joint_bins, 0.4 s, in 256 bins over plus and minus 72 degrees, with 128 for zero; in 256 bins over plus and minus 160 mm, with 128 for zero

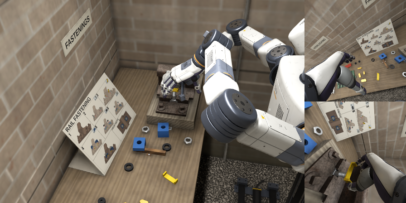R joints 64 72 -86 116 23 -84 54, 492 -460 204, -12 -58 -80, 98 -20 0, 44, tips 15 7 124, 15 86 126, 6 45 63, -10 43 56, -22 42 50. L joints 125 11 -91 106 -92 89 -85, 446 -69 503, 0 0 -100, -100 0 0, 96, tips 15 12 123, 21 -106 124, 4 -106 125, -13 -107 122, -28 -104 102. Torso joints 811. Base. Camera 458 796 1223, 8 -74 -66, -100 -6 -6

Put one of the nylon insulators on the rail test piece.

124 137 127 126 125 140 127 75 128 125 129 128 130 129 128 128 128 128 128 128 128 128 128 128 128 128 128 128 128 128 255 128 128 128 128 128 128 128 128 128 128 128 128 128 128 128 128 128 128 128
